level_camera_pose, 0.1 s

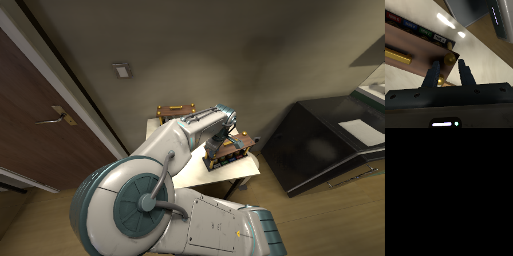R 102 517 318, 0 100 0, -62 0 -78, 35. Base. Head 13 48. Camera 693, 0 74 67, 100 0 0
R526629329500600500438500422035 B500500500 E500500

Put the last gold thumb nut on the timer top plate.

R525623337502600499455499410036
